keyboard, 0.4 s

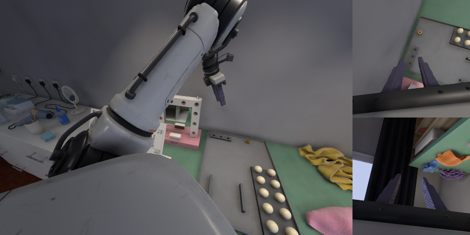R 545 333 -177, 87 50 -2, 2 0 100, 56. L 236 278 588, 44 89 11, 16 4 -99, 37. Base. Head 65 33. Camera 567, 0 55 84, 100 0 0

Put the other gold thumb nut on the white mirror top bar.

L> d72 f62 s12 k1 q11
